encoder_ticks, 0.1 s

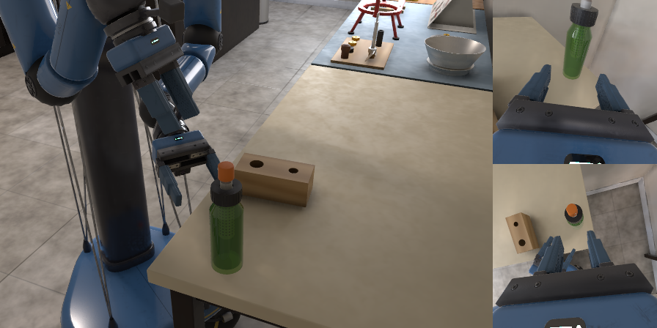R joints -9 19 123 11 -114 166, 549 -101 1119, 43 24 -87, 50 -86 1, 42. L joints -48 -5 93 -67 -42 -106, 512 -51 947, 95 -12 -27, -13 -99 0, 78. Torso joints 753. Base. Camera 1102 -377 1427, -69 49 -54, 57 82 2
1943,2264,3447,2168,756,3933,42,1507,1995,3110,1280,1568,841,78,753,0,0,2048

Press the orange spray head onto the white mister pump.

done
